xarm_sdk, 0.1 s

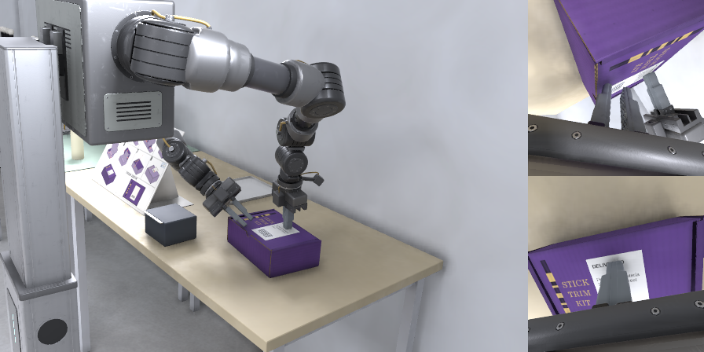R 545 -49 94, 13 13 -98, -4 -99 -13, 0. L 451 24 97, 41 -74 -53, 76 -4 65, 14. Base. Camera -340 -1161 716, 55 77 -32, 82 -56 6
right.set_servo_cartesian([544.9, -48.7, 93.9, -172.4, -7.0, -3.5])
right.set_gripper_position(0)
left.set_servo_cartesian([450.8, 23.6, 97.2, 129.3, 33.2, 53.4])
left.set_gripper_position(106)
base.move(0.0, 0.0, 0.0)

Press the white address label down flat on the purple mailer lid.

right.set_servo_cartesian([518.4, -47.3, 91.2, -174.8, -3.3, -3.2])
left.set_servo_cartesian([452.4, 26.2, 91.7, 129.8, 32.7, 53.8])
left.set_gripper_position(110)
base.move(-0.1, 0.0, 0.0)
